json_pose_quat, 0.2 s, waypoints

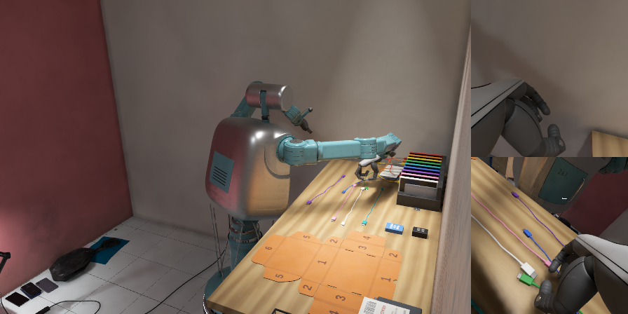R 549 -255 32, -18 -16 -97, -67 74 0, 8, tips 17 31 106, 18 64 108, 6 43 74. L 549 153 189, 57 -25 -79, -40 -92 0, 10, tips 17 -29 106, 17 -65 108, 6 -43 74. Base. Camera -854 -1411 804, 47 81 -34, 85 -52 -5
{"right": {"position": [0.549, -0.255, 0.032], "rotation": [0.113, 0.357, -0.926, 0.043], "gripper": 0.008, "thumb": [0.017, 0.031, 0.106], "index": [0.018, 0.064, 0.108], "middle": [0.006, 0.043, 0.074]}, "left": {"position": [0.549, 0.153, 0.189], "rotation": [0.065, 0.925, -0.195, 0.320], "gripper": 0.010, "thumb": [0.017, -0.029, 0.106], "index": [0.017, -0.065, 0.108], "middle": [0.006, -0.043, 0.074]}, "base": [0.000, 0.000, 0.000]}

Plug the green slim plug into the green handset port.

{"right": {"position": [0.545, -0.261, 0.007], "rotation": [0.113, 0.367, -0.923, 0.044], "gripper": 0.007, "thumb": [0.018, 0.032, 0.105], "index": [0.018, 0.062, 0.107]}, "left": {"rotation": [0.064, 0.926, -0.191, 0.320], "gripper": 0.011, "middle": [0.006, -0.043, 0.075]}, "base": [0.000, 0.000, -0.001]}
